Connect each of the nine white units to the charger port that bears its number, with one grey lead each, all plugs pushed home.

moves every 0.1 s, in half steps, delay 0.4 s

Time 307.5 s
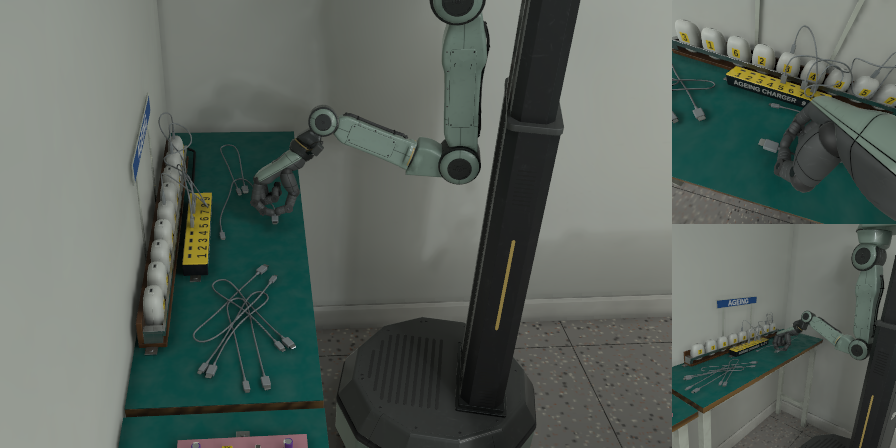C534 R473770662505593464400505500000t522546629i525563631m508553577r486550569e585734677

R473460479528472530500
R466460474533468534500t501505498r500501499
R462462473533468536500i501495497m500500499
R458464471533468536500t501506497i501494496
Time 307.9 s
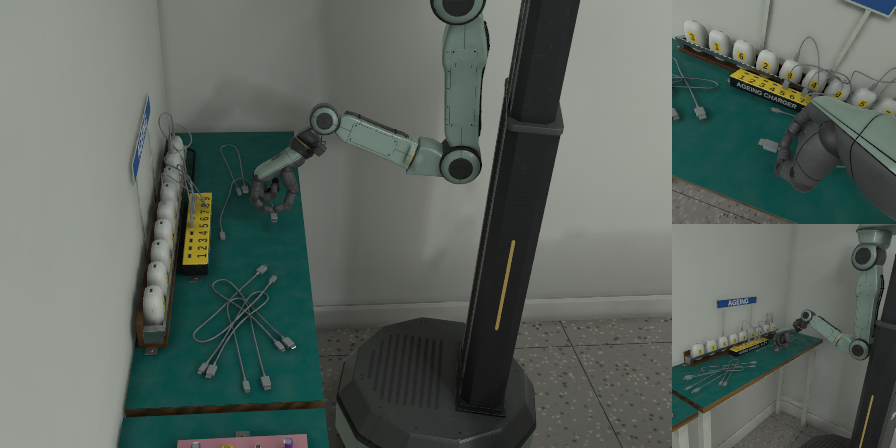C534 R471765661498596474401495491000t522546629i525563631m508554577r486551569e585734678

R458466471533468536500t501507497i501493496
R455470470531468536500t501508496i501492495
R455472470531470534500t501509496i501491495
R454474472531470534500
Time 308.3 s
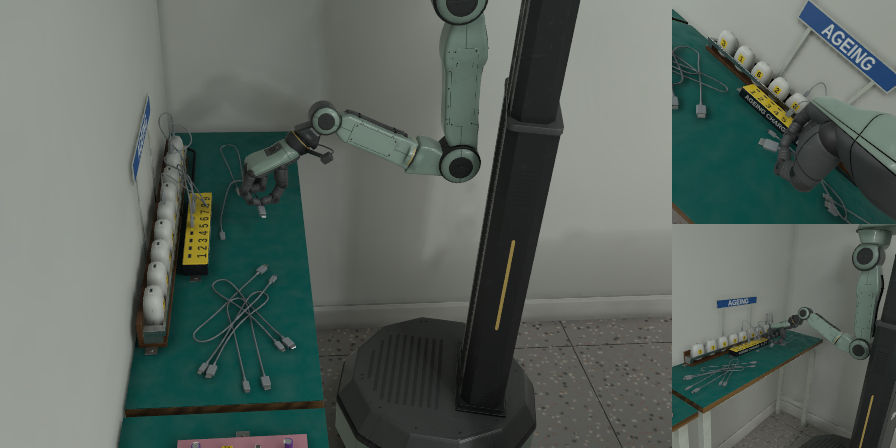C534 R462757656475597496410476463000t522546629i526563631m508554576r486552568e583735680

R454476472531468536500
R454478472533468536500i502491494
R456480472533468534500
R456482474531468534500
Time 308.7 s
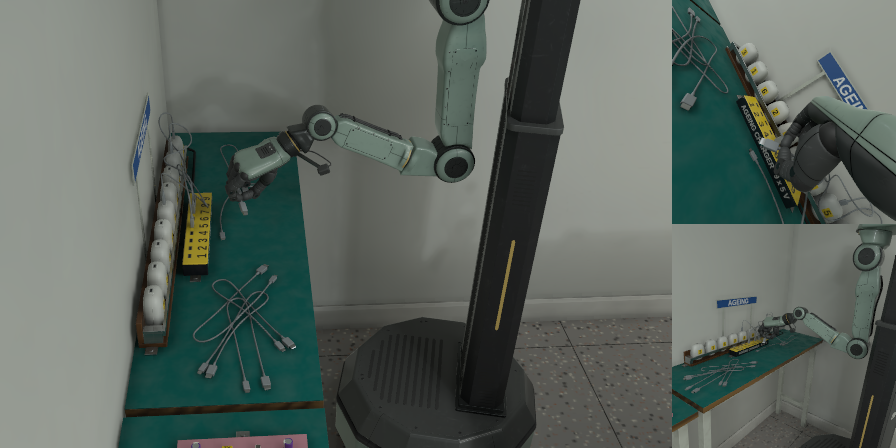C534 R449749649446583512434467433000t522546629i525563631m508554576r486552568e579735680

R456484476529470534500
R459486479529472532500
R461490481528472530500
R466494485528474528500
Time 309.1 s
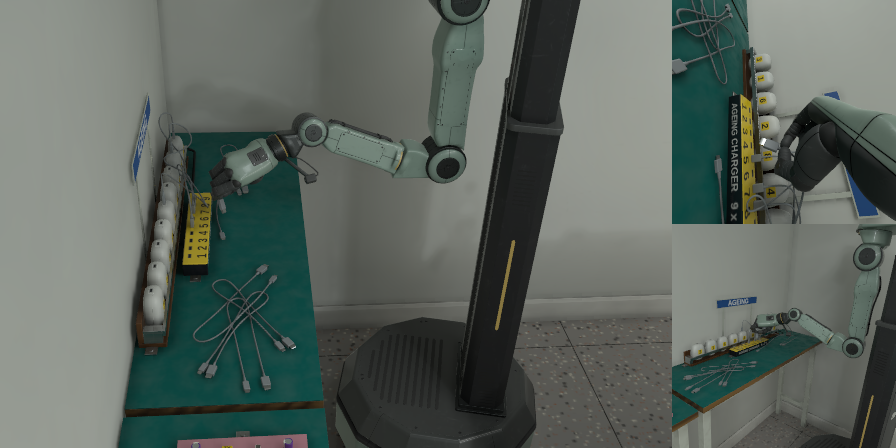C534 R439744644426565515458471414000t522546629i525564631m508554576r486552568e573735679

R468498488526476527500
R477502491519480522500
R487504496512486514500t501507496i501493495
R494502499507492509500t501504498i501495497m500501499r500500499
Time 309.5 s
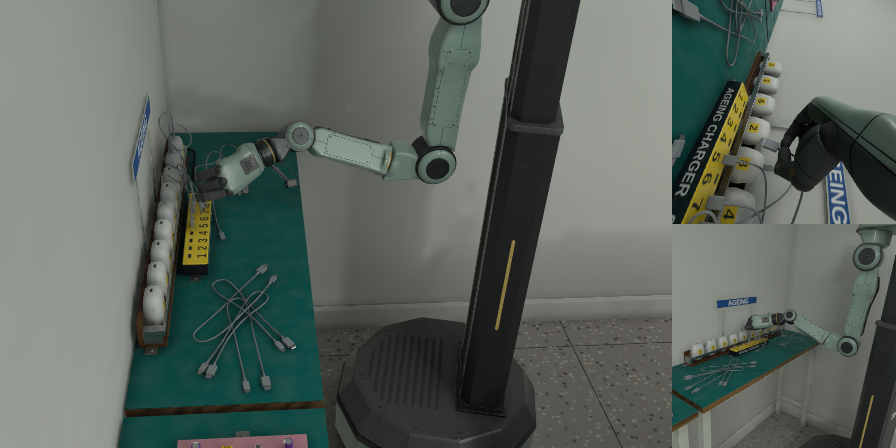C534 R429741639410543510483485403000t522546629i525564631m508554576r486552568e567735678

R496500501505496503500i501496497m500501500
Rr500500501
Rm500500501r500500501
R500500498500500500500
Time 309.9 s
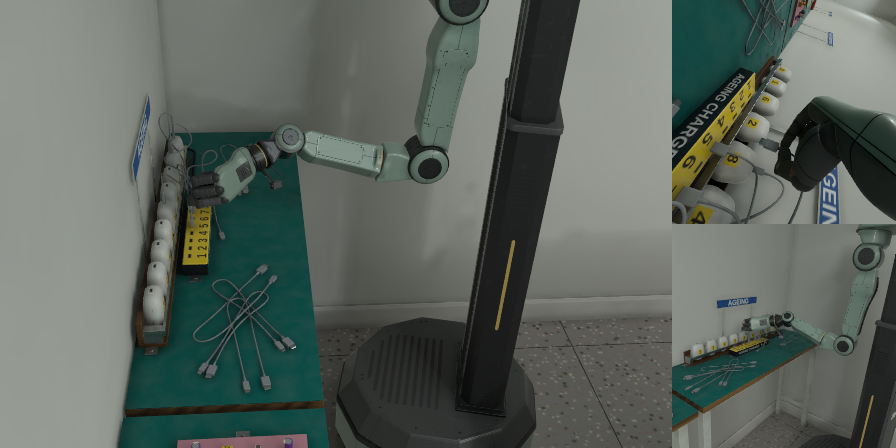C534 R426741638405530503495494400000t522546629i525564631m508554576r486552568e564735678

hold
hold
hold
R502518500505500505500
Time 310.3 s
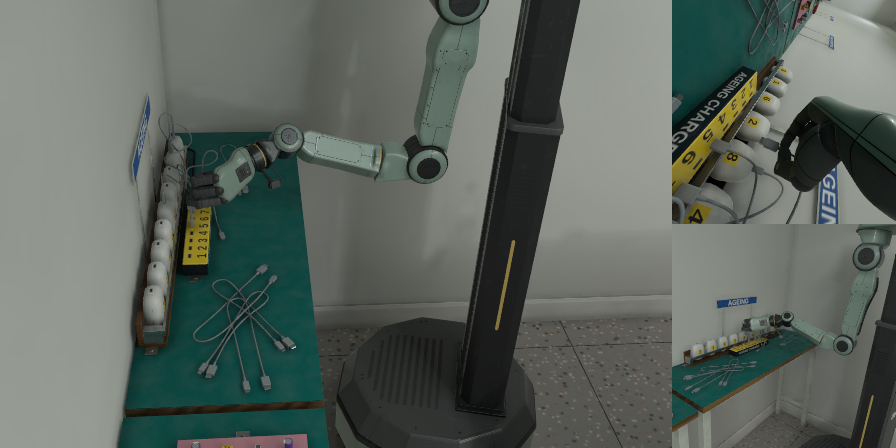C534 R425741638405530503496495400000t522546629i525564631m508554576r486552568e563735678

R502536500508500511500
R502548500505498509500
R502554500505498505500
R500546500503500504500
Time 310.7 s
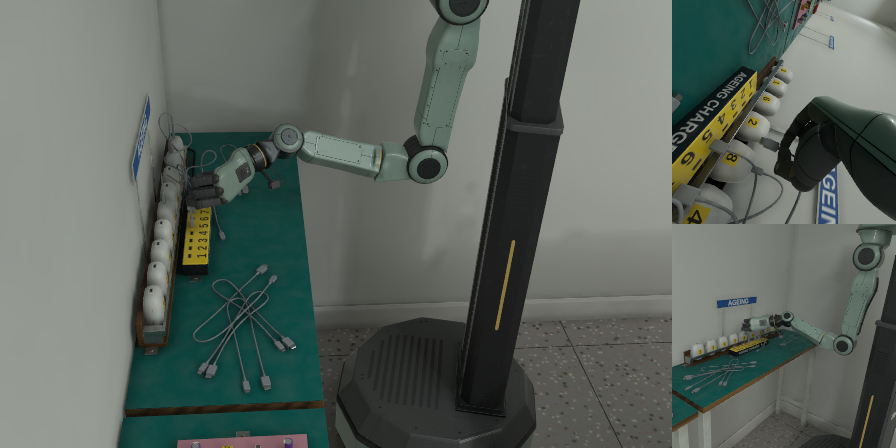C534 R425742638404529503496497400000t522546629i525564631m508554576r486552568e564735678

R500532500
R500520500
R502514500
R500512500
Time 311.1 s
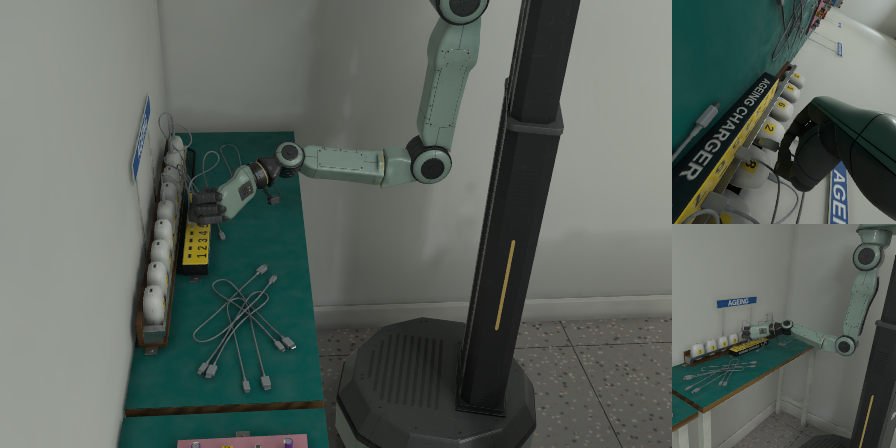C534 R425753637403523503496500400000t522546629i525564631m508554576r486552568e566735678

R500512500
R500512500
R500514500t501505497i501495497
R500514500t501506497i501494497
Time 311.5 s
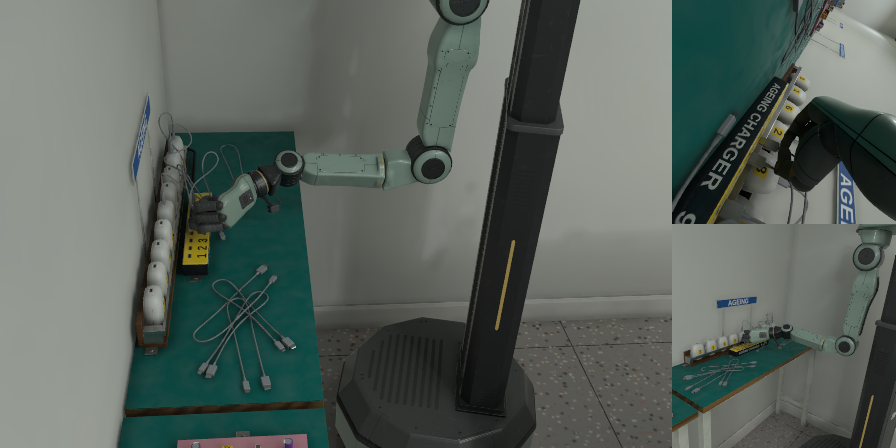C534 R425756637403523503496500400000t522546629i525564631m508554576r486552568e566735678

Rt501507496i501493496
Ri501492496
Rt502509495i502491495m500500499r500500499
hold
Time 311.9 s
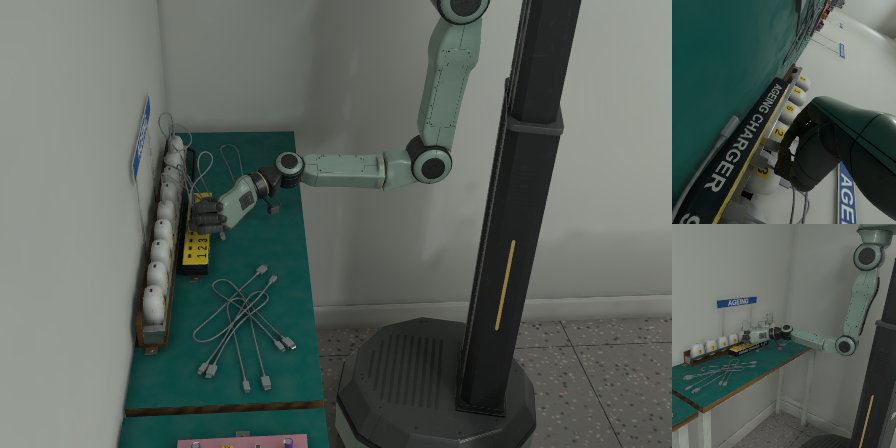C534 R426757638403523503496499400000t522546629i525564631m508554576r486552568e566735678

hold
R500510500
R500504500
R498498500
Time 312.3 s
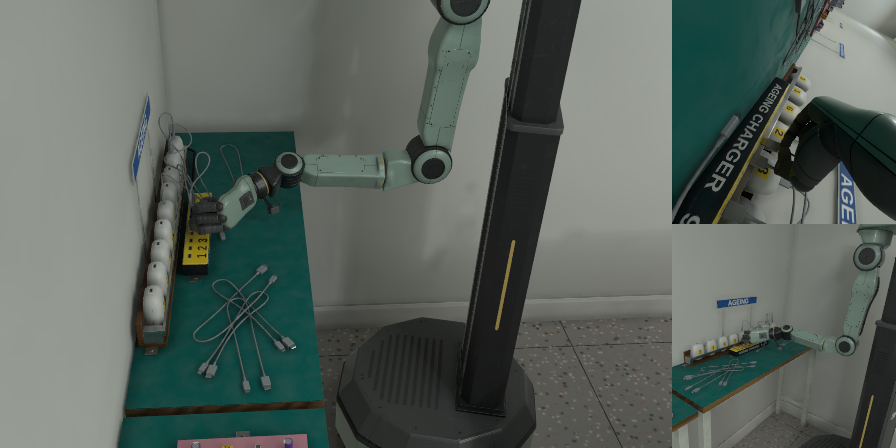C534 R426757638403523503496499400000t522546629i525564631m508554576r486552567e566735678

R498494500
R500492500t501508496i501492496
Rt500505497i500495497
Rt500504498i500496498
